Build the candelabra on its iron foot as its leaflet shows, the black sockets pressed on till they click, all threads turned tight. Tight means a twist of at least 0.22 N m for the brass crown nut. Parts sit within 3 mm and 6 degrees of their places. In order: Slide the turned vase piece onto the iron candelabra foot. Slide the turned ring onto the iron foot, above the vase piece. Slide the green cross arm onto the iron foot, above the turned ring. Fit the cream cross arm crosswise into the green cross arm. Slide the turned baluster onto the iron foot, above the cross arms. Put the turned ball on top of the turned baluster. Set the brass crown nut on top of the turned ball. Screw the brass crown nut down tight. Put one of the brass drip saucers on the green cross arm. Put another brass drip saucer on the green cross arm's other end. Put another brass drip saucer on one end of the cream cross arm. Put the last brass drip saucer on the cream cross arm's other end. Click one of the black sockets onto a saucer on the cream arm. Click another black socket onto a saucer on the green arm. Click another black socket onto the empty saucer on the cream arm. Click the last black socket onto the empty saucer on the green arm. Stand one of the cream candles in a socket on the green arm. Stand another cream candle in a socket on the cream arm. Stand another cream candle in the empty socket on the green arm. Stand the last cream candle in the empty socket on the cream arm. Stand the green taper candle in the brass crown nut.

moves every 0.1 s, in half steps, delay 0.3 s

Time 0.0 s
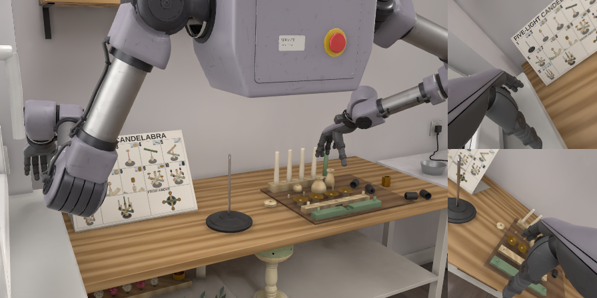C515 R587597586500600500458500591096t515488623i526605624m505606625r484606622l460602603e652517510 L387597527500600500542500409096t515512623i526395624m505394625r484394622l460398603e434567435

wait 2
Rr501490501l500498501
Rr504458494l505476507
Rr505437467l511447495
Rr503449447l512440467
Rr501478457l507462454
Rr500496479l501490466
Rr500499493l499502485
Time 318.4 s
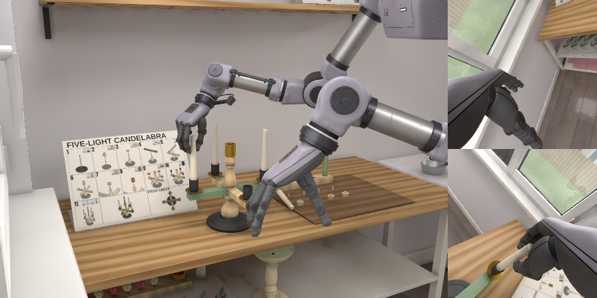C515 R478587578497600498430496429027t515527624i523570625m505567625r488542559l473538554e571541575 L528579423513597482598484487096t515512623i526395624m505394625r484394622l460398603e623548426

R498430502
R499430504500502500500t500497500i500501500m500503500
R500448522500506502500t500498501
R500474547501512506500
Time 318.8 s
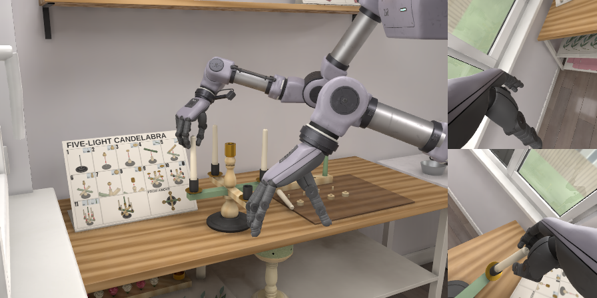C515 R478579578496600498430496429030t515525624i523570626m505569625r489541565l473538559e571541577 L528579423513597482598484487096t515512623i526395624m505394625r484394622l460398603e623548426

R505500578505518507500
R508512604508522509500
R513516622512524510500
R518516627514524512500
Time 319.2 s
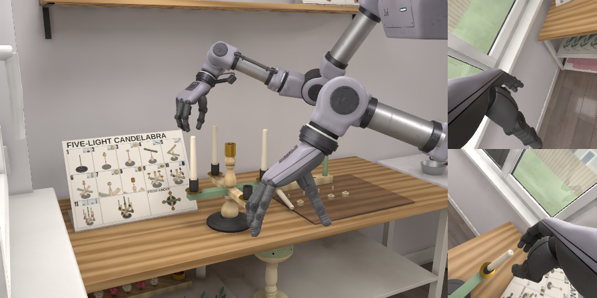C515 R477570585493600500425495434034t515522625i523571625m505571625r489540565l473538559e574539584 L528579423513597482598484487096t515512623i526395624m505394625r484394622l460398603e623548426

R525522623512526510500
R535532618510528508500
R550552601501528504500
R565574582494530499500
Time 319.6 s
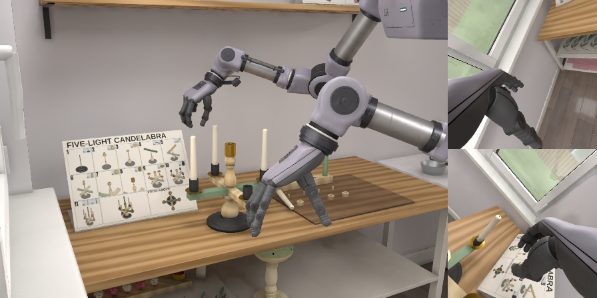C515 R480573611487599510415494447034t515523625i523571625m505572625r489540565l473538559e583536599 L528579423513598482598484487096t515512623i526395624m505394625r484394622l460398603e623548426

R575586558491526497500
R584594542491522495500
R592598525495514495500
R595598508497506496500
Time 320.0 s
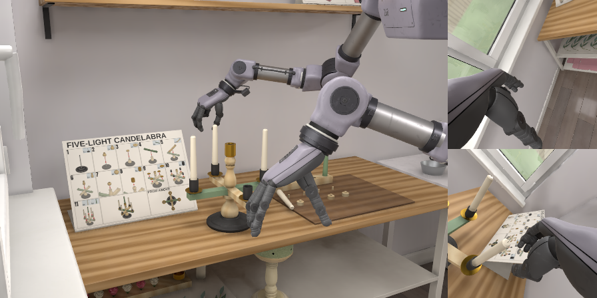C515 R492585631488599511406493466034t515523625i523571625m505572625r489540565l473538559e596534607 L528579423513597482598484487096t515512623i526395624m505394625r484394622l460398603e623548426

R597594495499502496500
R602592492501502496500
R604586490501502496500
R604582490501504496500
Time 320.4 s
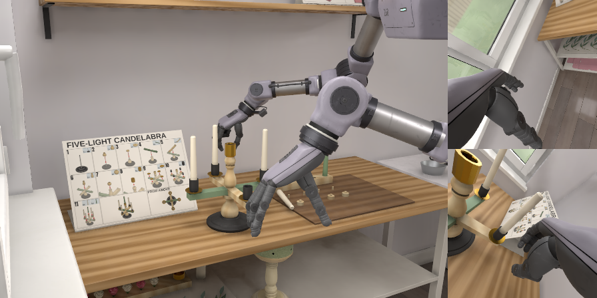C515 R511606635492599508403495475034t515523625i523571625m505572625r489540565l473538559e610534607 L528579423513597482598484487096t515512623i526395624m505394625r484394622l460398603e623548426

R610578493502506498500
R612574493504506497500
R606564494504508497500
R592554490504508497500
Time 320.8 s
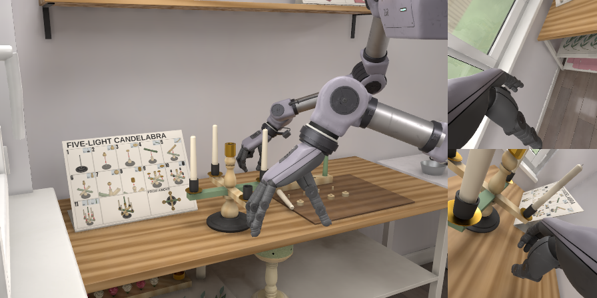C515 R534624633495599510403498477034t515523625i523571625m505572625r489540565l473538559e623535605 L528579423513597482598484487096t515512623i526395624m505394625r484394622l460398603e623548426

R568538494502506500500
R548524496502504500500
R522510500
R508504499
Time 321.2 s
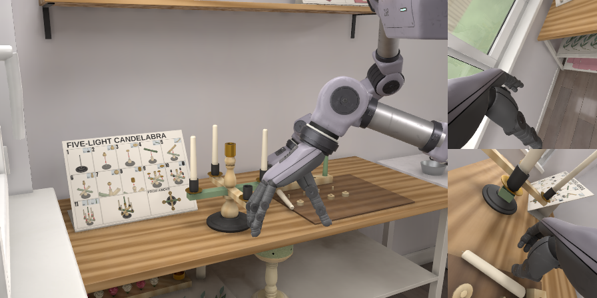C515 R555637632497599512402500482034t515523625i523571625m505572625r489540565l473538559e633535601 L528579423513597482598484487096t515512623i526395624m505394625r484394622l460398603e623548426

hold
hold
hold
hold
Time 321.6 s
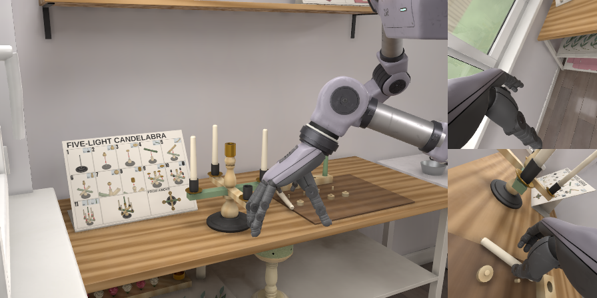C515 R560639632497599513401500484034t515523625i523571625m505572625r489540565l473538559e634535601 L528579423513597482598484487096t515512623i526395624m505394625r484394622l460398603e623548426

hold
R498502498
hold
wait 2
R501514504498502498500
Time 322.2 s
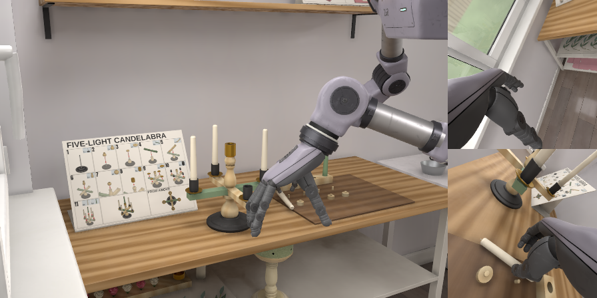C515 R559639631498599513401500484034t515523625i523571625m505572625r489540565l473538559e634535600 L528579423513597482598484487096t515512623i526395624m505394625r484394622l460398603e623548426

R501528506496502499500
R499532504
R500532502
R500530500
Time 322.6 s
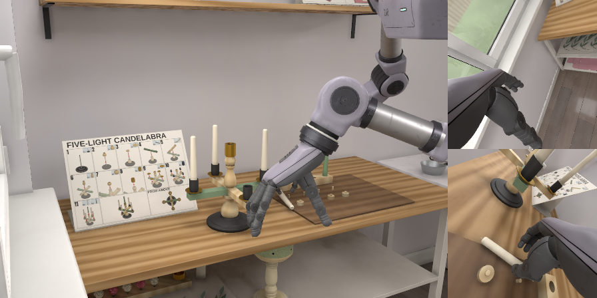C515 R559642632498599512401500485034t515523625i523571625m505572625r489540565l473538559e631536600 L528579423513597482598484487096t515512623i526395624m505394625r484394622l460398603e623548426

R500524500
R500512500
hold
R500502500
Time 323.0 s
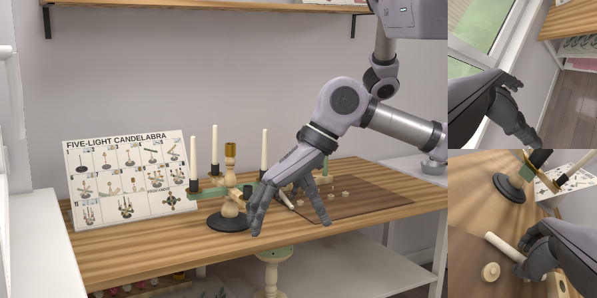C515 R559648632498599511401500484034t515523625i523571625m505572625r489540565l473538559e625539599 L528579423513597482598484487096t515512623i526395624m505394625r484394622l460398603e623548426

R500502500t500503500i500499500m500498500
Rt500507500i500496500m500495500
hold
Ri500496500m500495500
Rt500507499i500496500m500495500
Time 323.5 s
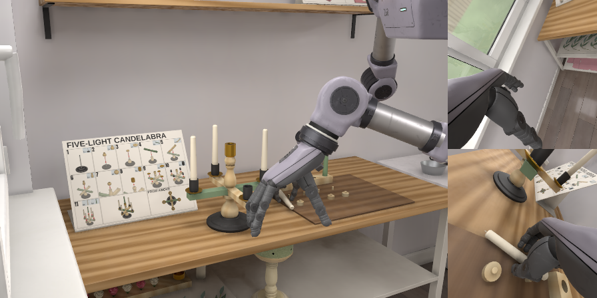C515 R559649632499599511401500485033t515523625i523571625m505570625r489540565l473538559e624539599 L528579423513597482598484487096t515512623i526395624m505394625r484394622l460398603e623548426

Rt500508499i500496500m500495500
Ri500496500m500495500
Ri500495500m500495500
Rt500507499i500495500m500495500
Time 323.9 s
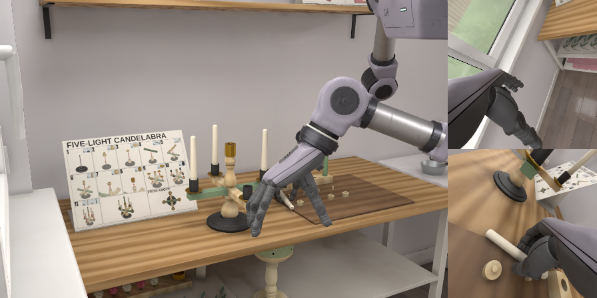C515 R560649633499599511401501485024t515526625i522566625m505564625r489540565l473538559e624539599 L528579423513597482598484487096t515512623i526395624m505394625r484394622l460398603e623548426

Rt500507499i500498500m500496500
Rt501510498i500497499m500496498
Rt501510497r500500499l500500499
Rt502513497i500495499m500495498r500500498l500500498
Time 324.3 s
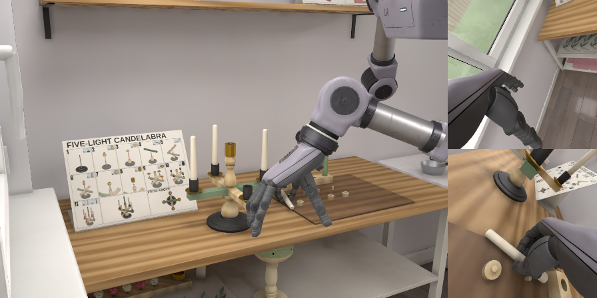C515 R560649633499599511401501484016t515528625i522561625m505559626r489540565l473538559e624539599 L528579423513597482598484487096t515512623i526395624m505394625r484394622l460398603e623548426

Rt502513497i500494499m500493498
hold
Rt502514496i500494498m500492496r500500498l500500499
Rt502516496i499494498m500492496l500500498
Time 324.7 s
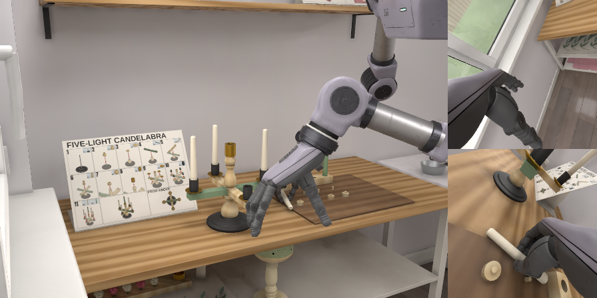C515 R559649632499599511401500484014t515530625i522560625m505559626r489540564l473538558e624539599 L528579423513597482598484487096t515512623i526395624m505394625r484394622l460398603e623548426

R502500498t502517495i499493498m500491496r500501498
R502480500t502518494i499492497
R500456500t502519494m500490495r500500499l500501499
R499442496496502501500i499491497r500500499
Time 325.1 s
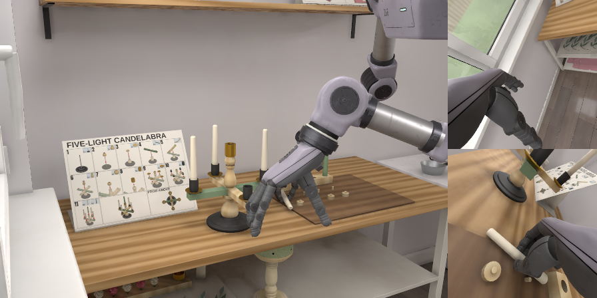C515 R559648632499599511401500484013t515531625i522560626m505559626r489541562l473538556e624539599 L528579423513597482598484487096t515512623i526395624m505394625r484394622l460398603e623548426

R500442486490504500500t502520493m500489494r500500498l500501499
R502454465476508500500t502522493i499490497
R504470440461512499500t502523492i499490496m500488494l500500499
R503474412447516497500
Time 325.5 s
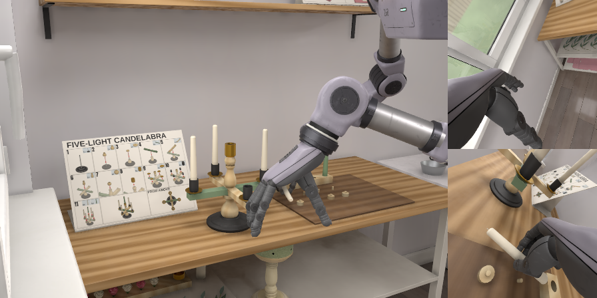C515 R559638631499600508401500486013t515531625i522560625m505558626r488541560l473539555e634534602 L528579423513597482598484487096t515512623i526395624m505394625r484394622l460398603e623548426

R504468394437518497500t503525491i499489496m500487494
R505462388433518497500
R501456388433516497500t503527489i499488495m500486493r500501499l500500499
R484448393435518501500t503528489i499487495
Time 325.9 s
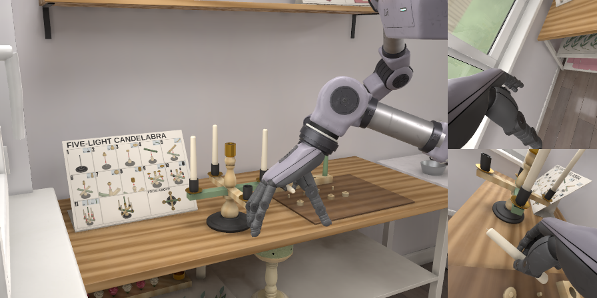C515 R560631613499596473400499497013t515531625i522559625m505558625r488541559l473539554e639529605 L528579423513597482598484487096t515512623i526395624m505394625r484394622l460398603e623548426

R467440400438520505500i499486495m500485493
R450436411443520508500t503529488m500484492r500500499
R439432417443522510500t504530487i499485494l500501499
R432428424445522513500t504531487m500483491
